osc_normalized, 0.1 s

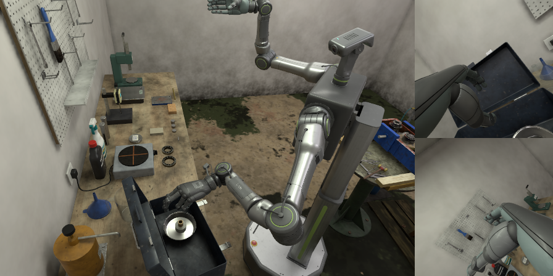R 705 -7 827, 20 98 -4, 98 -20 2, 114, tips 18 -13 147, 25 124 148, 5 125 149, -15 125 145, -33 123 122. L 411 732 228, 26 52 -82, -37 -73 -58, 71, tips 18 -11 148, 29 -100 149, 8 -100 149, -12 -48 78, -26 -46 71. Camera -31 1230 1125, 41 -66 -62, -83 -56 5

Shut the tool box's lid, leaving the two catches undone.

[0.000, 0.000, 0.000, 0.000, 0.000, 0.000, -1.00, 0.000, 0.000, 0.000, 0.000, 0.000, 0.000, 0.000, 0.000, 0.000, 0.000, 0.000, 0.000, 0.000, 0.000, 0.000, 0.028, 0.088, 0.120, 0.043, -0.018, 0.055, -0.24, 0.000, 0.000, 0.000, 0.000, 0.000, 0.000, 0.000, 0.000, 0.000, 0.000, 0.000, 0.000, 0.000, 0.000, 0.000]
